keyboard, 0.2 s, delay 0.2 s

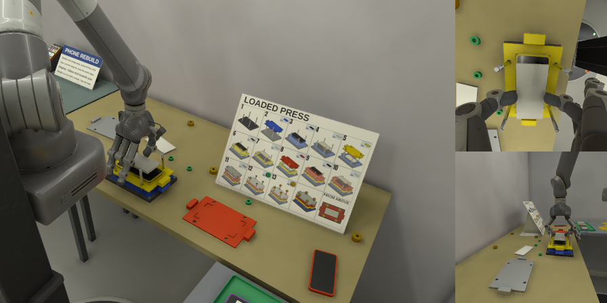R -228 716 921, -1 100 -2, -52 -2 -85, 46, tips 0 -36 158, 30 109 170, 0 33 161, -30 95 176. Base. Camera 794, 4 58 81, 100 -7 0

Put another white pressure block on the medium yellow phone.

> f6 s1 x15
